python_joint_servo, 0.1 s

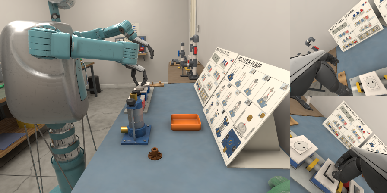R joints 87 -9 -93 90 45 -107 114, 448 90 107, 0 0 -100, 94 -34 0, 13, tips 16 34 123, 21 61 124, 4 62 125. L joints 104 62 -86 118 65 -77 59, 522 262 233, 0 0 -100, -100 0 0, 89, tips 15 5 124, 21 -99 125, 4 -99 125. Torso joints 276. Base. Camera 263 -971 382, 19 93 -31, 97 -22 -7
right.servo_j([1.511, -0.152, -1.615, 1.572, 0.780, -1.863, 1.995])
right.gripper.move(0.013)
right.move_thumb(0.016, 0.034, 0.123)
right.move_index(0.021, 0.061, 0.124)
right.move_middle(0.004, 0.062, 0.125)
left.servo_j([1.824, 1.075, -1.505, 2.061, 1.134, -1.335, 1.033])
left.gripper.move(0.089)
left.move_thumb(0.015, 0.005, 0.124)
left.move_index(0.021, -0.099, 0.125)
left.move_middle(0.004, -0.099, 0.125)
torso.move(0.276)
base.move(0.000, 0.000, 0.000)

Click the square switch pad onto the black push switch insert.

right.gripper.move(0.001)
right.move_thumb(0.016, 0.039, 0.122)
right.move_index(0.021, 0.058, 0.123)
right.move_middle(0.004, 0.060, 0.124)
